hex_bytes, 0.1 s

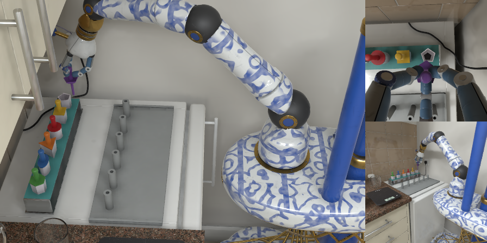R -342 1039 1358, -42 91 3, 53 21 82, 10, tips 0 -13 146, 10 7 146, -12 7 146. Base. Camera 2091, 0 68 74, 100 0 0

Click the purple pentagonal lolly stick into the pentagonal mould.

80E7FB806800800800FFF800800800800800800800800800800800800
